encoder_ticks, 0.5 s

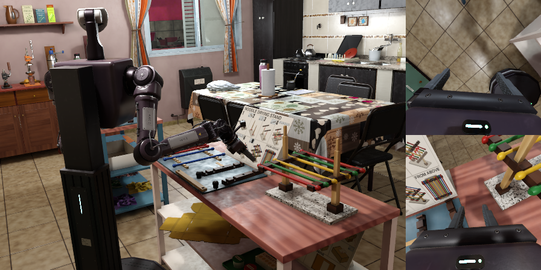R joints -35 8 45 120 -16 -56 51, 302 -586 142, 39 -57 -72, -85 -52 -5, 42. L joints -2 -2 39 104 -5 -92 -34, 386 462 65, 13 9 -99, 0 -100 -9, 110. Torso joints 742. Base. Camera -1305 -993 725, 89 35 -27, 35 -93 -5
1652,2140,2562,3418,1861,1411,2626,42,2030,2020,2490,3230,1996,998,1657,110,742,0,0,2048

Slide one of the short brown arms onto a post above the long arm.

1583,2143,2473,3397,1840,1553,2524,42,2030,2020,2489,3229,1996,998,1657,110,743,0,0,2048
